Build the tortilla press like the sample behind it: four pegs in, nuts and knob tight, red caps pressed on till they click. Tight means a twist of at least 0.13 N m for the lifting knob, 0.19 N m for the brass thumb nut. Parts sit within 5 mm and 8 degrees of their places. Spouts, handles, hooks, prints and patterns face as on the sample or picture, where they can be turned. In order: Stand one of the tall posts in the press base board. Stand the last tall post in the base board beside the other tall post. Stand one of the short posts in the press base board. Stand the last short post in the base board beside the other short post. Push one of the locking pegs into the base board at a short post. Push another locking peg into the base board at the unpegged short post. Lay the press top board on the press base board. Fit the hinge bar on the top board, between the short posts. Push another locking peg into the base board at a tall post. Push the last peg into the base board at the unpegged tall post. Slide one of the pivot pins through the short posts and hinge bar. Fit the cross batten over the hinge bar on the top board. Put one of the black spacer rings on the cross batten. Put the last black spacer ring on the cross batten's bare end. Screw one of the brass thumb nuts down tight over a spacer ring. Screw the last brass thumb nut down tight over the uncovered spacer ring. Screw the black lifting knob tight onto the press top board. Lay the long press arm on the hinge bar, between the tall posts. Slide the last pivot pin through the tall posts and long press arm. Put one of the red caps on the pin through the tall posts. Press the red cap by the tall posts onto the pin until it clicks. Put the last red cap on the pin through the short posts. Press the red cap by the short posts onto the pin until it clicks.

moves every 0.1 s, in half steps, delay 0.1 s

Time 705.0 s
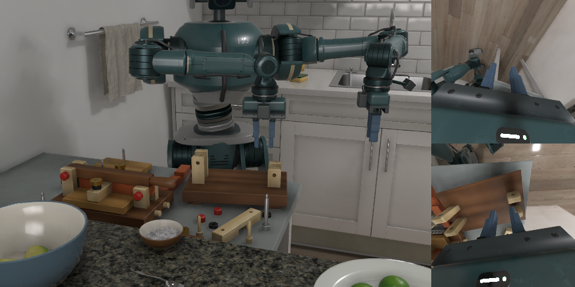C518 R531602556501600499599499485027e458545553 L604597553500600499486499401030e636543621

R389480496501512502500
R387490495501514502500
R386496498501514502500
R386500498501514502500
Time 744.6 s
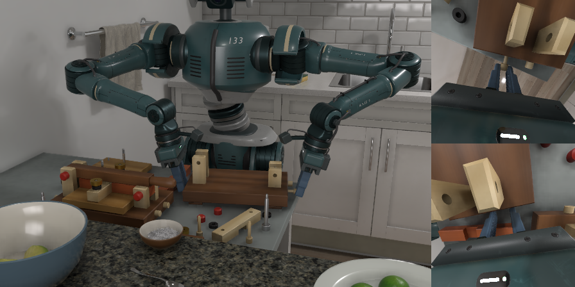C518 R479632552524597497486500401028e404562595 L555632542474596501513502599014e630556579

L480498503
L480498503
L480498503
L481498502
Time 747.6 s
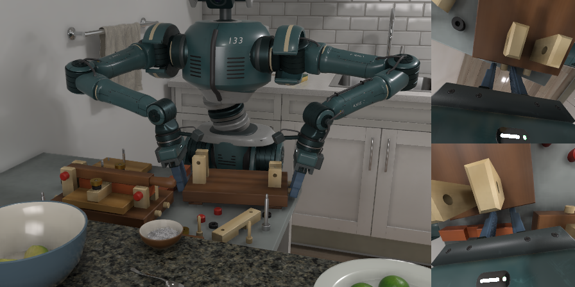C518 R479632553523597497486500401028e404562594 L552631542475597502513502599030e628558577

hold
L506498501
L511496501
L514496499
L516496498
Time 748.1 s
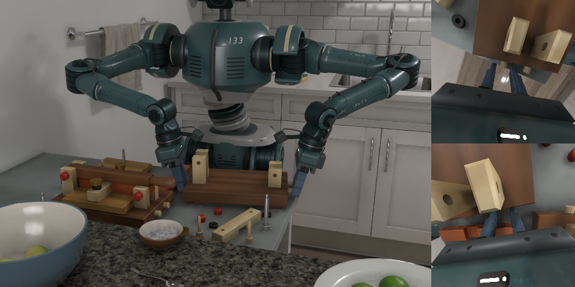C518 R479632553523597497486500401028e404562594 L553631542475597502513502599030e629557578

L513496497
L507498499
L503500500
hold
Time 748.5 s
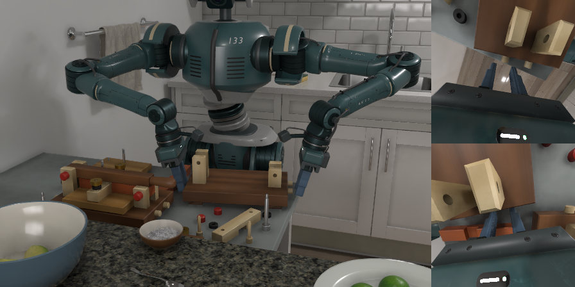C518 R479632553523597497486500401028e404562594 L555630542475597502513502599030e630556580

L501500502500500500471
hold
hold
hold
hold
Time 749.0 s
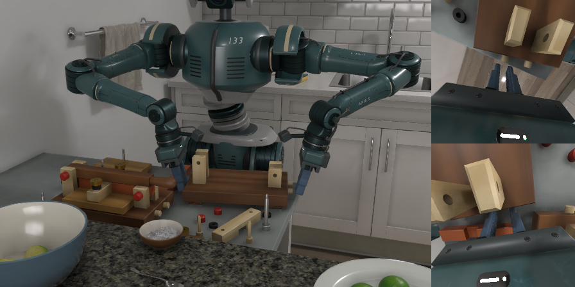C518 R479632553523597497486500401028e404562594 L555630542475597501513502599010e630556580

hold
hold
hold
L494500499
L489500499
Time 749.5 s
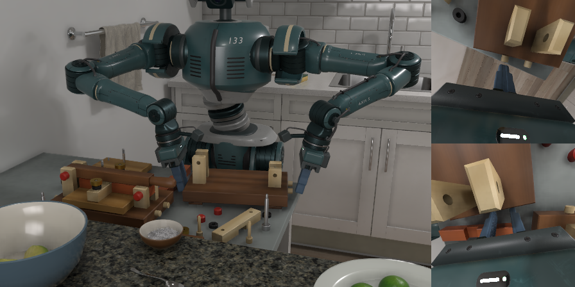C518 R479632553523597497486500401028e404562594 L555630542475597502513502599000e630556580

R504500499 L487500500501500502500
R510500500500500497500 L488500501500500503500
R513500500499500496500 L488500501501500504500
R518498501499500493500 L484500502499502506500
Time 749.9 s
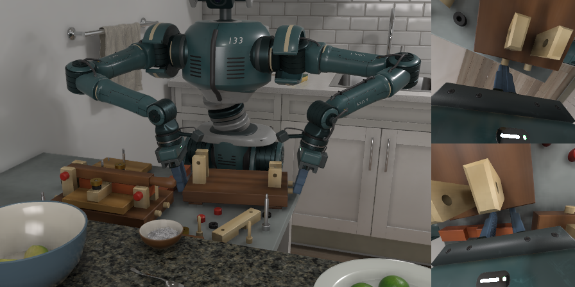C518 R479632553523597497486500401028e404562594 L554630542474597502513502599000e629557579

R523498500498498491500 L478498502501502507500
R530498499498498491500 L474498505502502509500
R530496499498498491500 L471498505500502510500
R533496500
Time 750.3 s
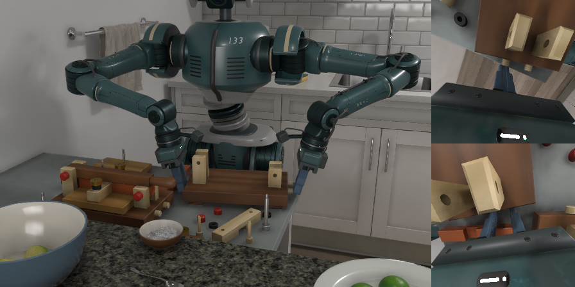C518 R479632552523597497486500401028e404563595 L554631541474597502512501599000e629557578

hold
hold
hold
R524494501498498491500 L479498506501502507500
R516496500498500494500 L487498506501502504500
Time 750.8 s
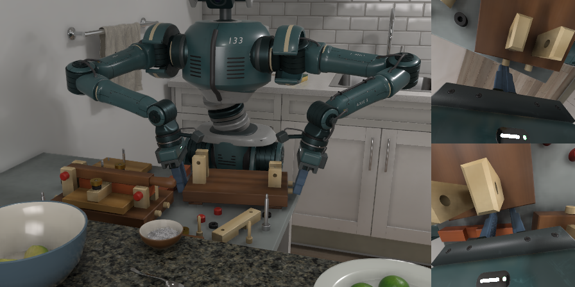C518 R479632552523597497486500401028e405562594 L554631541475597501512502599000e629557578

R508498501499500496500 L495498504500502503500
R503500500500500497500 L501498502501500502500
R500498500 L503500500
hold
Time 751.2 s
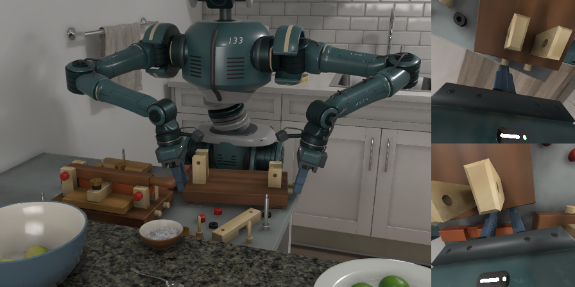C518 R479632553523597497486500401028e405562594 L554630542475597502513502599000e629557579

hold
R500502500500500500500
R500498500 L500498500
R494478502 L503490500
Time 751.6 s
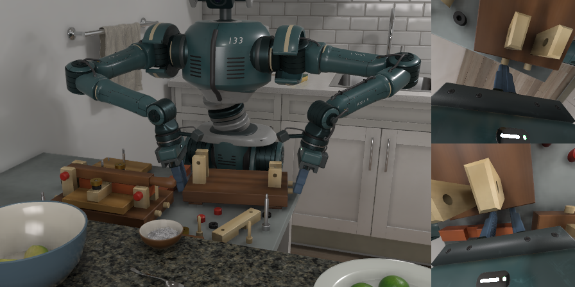C518 R479632553523597497486500401028e404562595 L554630542475597502513501599000e629557579

R484454502 L506480498
R462438510501502502500 L509468498
R439436520501506504500e457456536 L512460499
R420440530502510509500e449452548 L510454500
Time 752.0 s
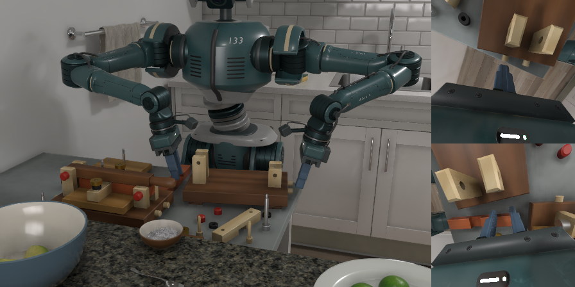C518 R473622554522597497485500401028e401558597 L556625541474597502513501599000e630556580

R406452539504512512500 L507452499
R400462541506514513500 L504450499
R397466541506514513500 L500448500
R395472542504514515500 L498450501
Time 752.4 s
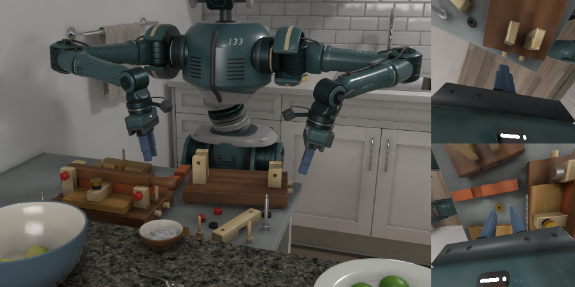C518 R454612562514599497476501403028e390550609 L557615541474597502513501599000e632554583

R394474543504514515500 L497450500
R392480544504514515500e466484580 L497450500
R395488542503514513500e470490582 L496452501
R410504535503510510500e476502573 L496458501
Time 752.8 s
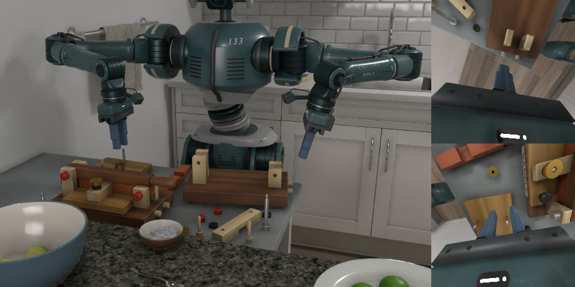C518 R431607571504600499466500406028e381546627 L556604542474597502513501599000e632553584

R431520529502506506500e485512555 L496466501
R458526518e492512535 L497478500
R481524508e497508515 L497486500
R496516501
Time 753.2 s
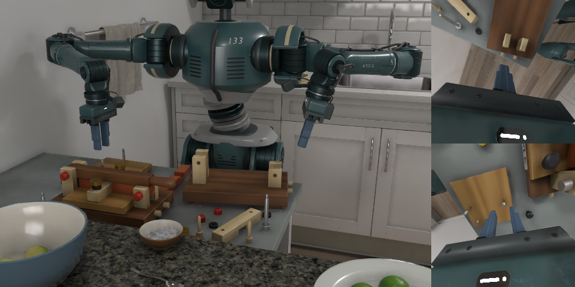C518 R419611577500600500462500407028e377548639 L556598542475597502513501599000e632552583

L499496498
hold
R500500500 L500500500
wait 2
R500512500
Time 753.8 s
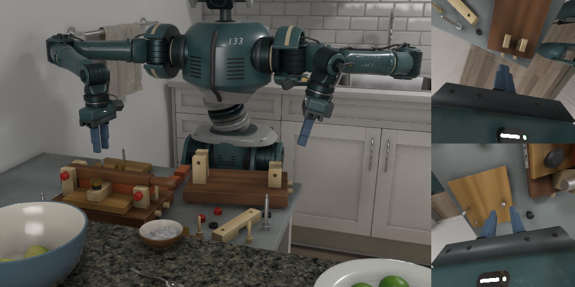C518 R418612576500600500462500407028e377548639 L555597542474597502513501599000e631552582

R500524500
R499536498
R499542498
R500548500498500501500
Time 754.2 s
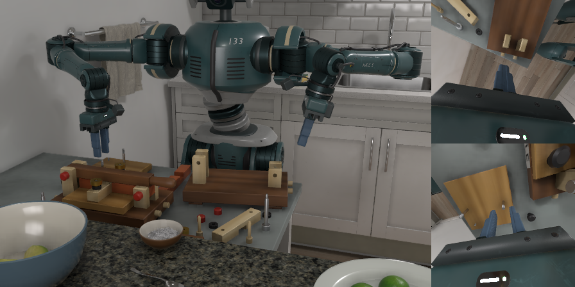C518 R418618576500600500462500407028e377551638 L555597542475597502513501599000e631552582

R501552502
R500546500
R500536500
R500522500
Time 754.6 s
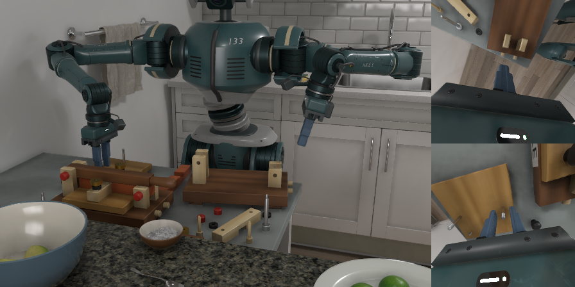C518 R418627576500600499462499407028e377554637 L555597542475597502513501599000e631552582

R500510500
hold
hold
R500500500500502500472
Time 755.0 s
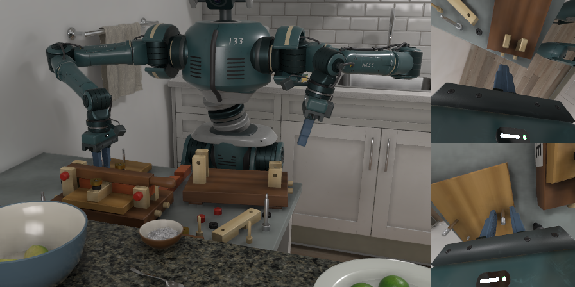C518 R418630576500600499462499407028e378555637 L555597542475597502513501599000e631552582

hold
R500500500500500500500
hold
hold
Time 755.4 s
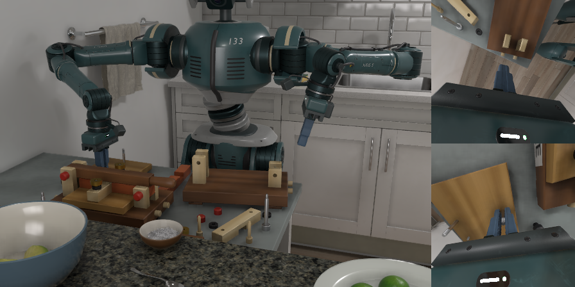C518 R418630576500600499462499408007e378555637 L555597542475597502513501599000e631552582

hold
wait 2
R500476500 L506500501499500498500
R502450499 L512500503499500496500
R513422494 L518500506499500496500
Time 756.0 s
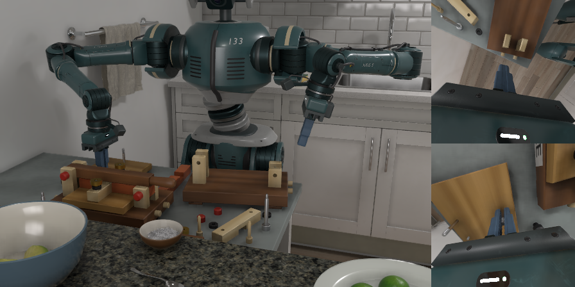C518 R418627576499600498462498408007e377553638 L556597542475597502513502599000e632552583

R530408489502498499500e505462483 L522500505498500494500
R551406480502496499500 L524500504499500493500
R570416473503494500500 L525500506499500493500
R586434467503492500500 L525500506499500493500
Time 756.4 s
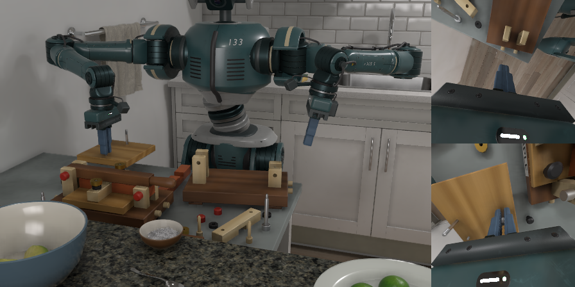C518 R426609573500600499464499407007e380546630 L561597543480598501513502599000e633552586

R594446464500490500500 L526502507499500493500
R598456463500490500500 L526500507499500493500
R603464462502492499500 L525500506499500493500
R604472461502492499500e565476411 L527500505499500493500
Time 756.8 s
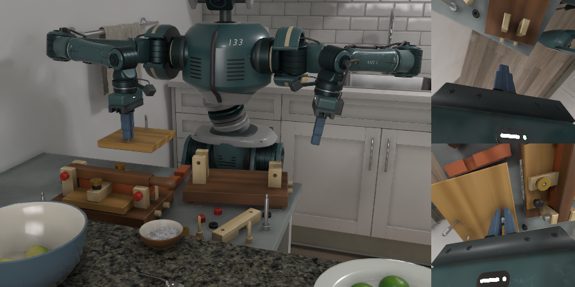C518 R443599567499600499469498405007e386542616 L565597544484599500513502599000e634551588

R604476461502490499500e570478417 L527502505500500490500
R604478461502490499500e578484421 L526500507498500491500
R606482460502490499500e587486426 L526500507499500493500
R606482460502492499500 L525500506499500493500
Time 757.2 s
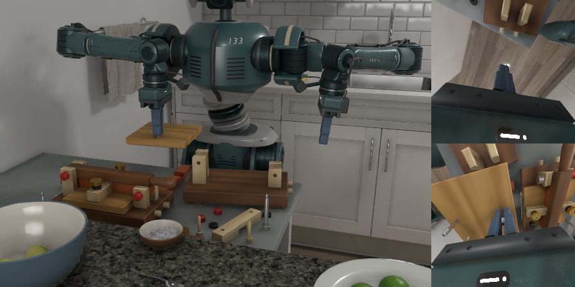C518 R468594557499600499476499403007e406537594 L571597545491600499513502599000e635550592

R606482460500492500500 L525500506499500493500
R606482460500490500500 L525500506499500493500
R606486460502490499500 L526500507499500493500
R606492460502492499500 L526500507499500493500
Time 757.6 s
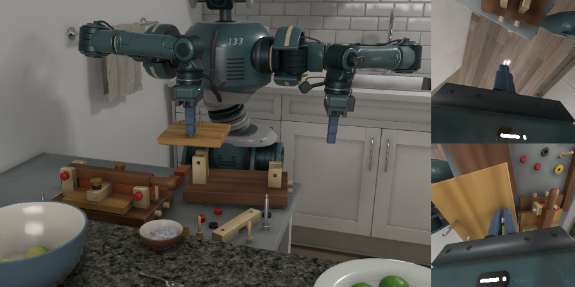C518 R488591550499600499482499402007e421536585 L576597546496600499513501599000e636550594

R601502461500494497500 L528500506501500494500
R586514467 L522500505500500497500
R564524475500498500500 L519500505
R536528484 L512500503
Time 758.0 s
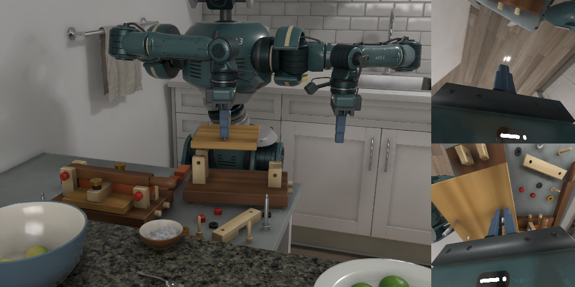C518 R509592542500600500486500401007e442537578 L582597548499600499513501599000e637549598

R514524492 L507500502
R500514497 L504500502
L501500502
hold
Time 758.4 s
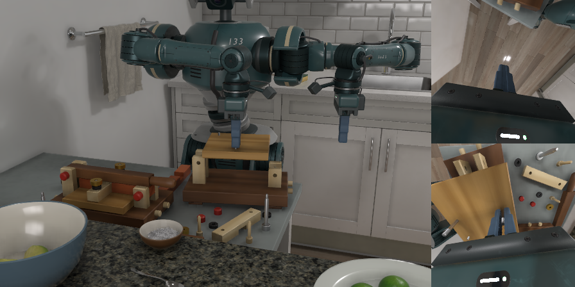C518 R514597539500600499486499401007e448540577 L584597548500600499513501599000e638549601

hold
hold
R500498500504500499500
L498498501
hold
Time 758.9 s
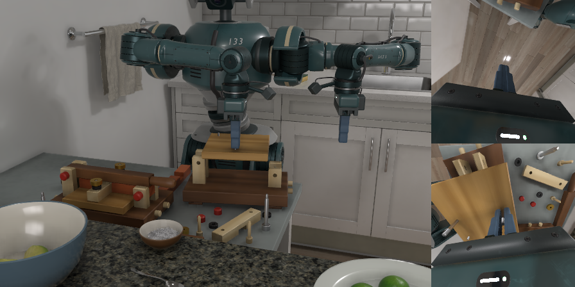C518 R514598539500600500486500401007e449541577 L584597548499600499513501599000e638549601

R500496503
L500500500
hold
hold
R500500500
